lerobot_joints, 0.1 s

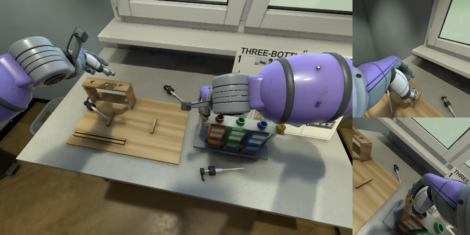R joints 106 38 -105 122 37 -76 94, 467 -69 155, 0 0 -100, 100 3 0, 17, tips 16 29 124, 24 61 126, 6 62 125, -10 43 56. L joints 69 64 -52 119 29 -67 114, 563 245 243, 44 -44 -78, -71 -71 0, 34, tips 15 -22 125, 24 -71 125, 7 -71 125, -10 -40 66. Torso joints 456. Base. Head 3 54. Camera 148 4 572, 58 3 -81, 5 -100 0
{"right_j1.pos": 106.2, "right_j2.pos": 38.1, "right_j3.pos": -104.9, "right_j4.pos": 121.9, "right_j5.pos": 36.9, "right_j6.pos": -76.3, "right_j7.pos": 94.0, "right_grip.pos": 18, "right_thumb_x.pos": 15.9, "right_thumb_y.pos": 29.4, "right_thumb_z.pos": 123.9, "right_index_x.pos": 24.1, "right_index_y.pos": 60.6, "right_index_z.pos": 125.7, "right_middle_x.pos": 6.3, "right_middle_y.pos": 62.5, "right_middle_z.pos": 125.2, "right_ring_x.pos": -9.8, "right_ring_y.pos": 42.8, "right_ring_z.pos": 56.1, "left_j1.pos": 68.5, "left_j2.pos": 63.6, "left_j3.pos": -51.8, "left_j4.pos": 119.3, "left_j5.pos": 29.3, "left_j6.pos": -67.0, "left_j7.pos": 113.7, "left_grip.pos": 35, "left_thumb_x.pos": 15.2, "left_thumb_y.pos": -22.4, "left_thumb_z.pos": 124.6, "left_index_x.pos": 23.6, "left_index_y.pos": -71.1, "left_index_z.pos": 125.4, "left_middle_x.pos": 6.5, "left_middle_y.pos": -71.4, "left_middle_z.pos": 124.8, "left_ring_x.pos": -9.9, "left_ring_y.pos": -40.3, "left_ring_z.pos": 65.6, "t1.pos": 456.3, "forward.pos": 0.0, "left.pos": 0.0, "turn_left.pos": 0.0, "pan.pos": 2.9, "tilt.pos": 54.3}

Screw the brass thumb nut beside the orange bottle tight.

{"right_j1.pos": 103.7, "right_j2.pos": 28.7, "right_j3.pos": -101.7, "right_j4.pos": 116.6, "right_j5.pos": 42.6, "right_j6.pos": -97.2, "right_j7.pos": 117.8, "right_grip.pos": 2, "right_thumb_x.pos": 16.2, "right_thumb_y.pos": 41.9, "right_thumb_z.pos": 120.6, "right_index_x.pos": 22.3, "right_index_y.pos": 52.0, "right_index_z.pos": 122.9, "right_middle_x.pos": 5.9, "right_middle_y.pos": 55.6, "right_middle_z.pos": 122.3, "right_ring_x.pos": -9.8, "right_ring_y.pos": 42.9, "right_ring_z.pos": 56.1, "left_j1.pos": 68.6, "left_j2.pos": 63.6, "left_j3.pos": -51.7, "left_j4.pos": 119.5, "left_j5.pos": 29.3, "left_j6.pos": -67.1, "left_j7.pos": 113.7, "left_grip.pos": 36, "left_thumb_x.pos": 15.2, "left_thumb_y.pos": -22.0, "left_thumb_z.pos": 124.7, "left_index_x.pos": 23.6, "left_index_y.pos": -71.5, "left_index_z.pos": 125.5, "left_middle_x.pos": 6.5, "left_middle_y.pos": -71.4, "left_middle_z.pos": 124.8, "left_ring_x.pos": -9.9, "left_ring_y.pos": -40.4, "left_ring_z.pos": 65.3, "t1.pos": 455.9, "forward.pos": 0.0, "left.pos": -0.1, "turn_left.pos": 0.0, "pan.pos": 2.8, "tilt.pos": 54.2}
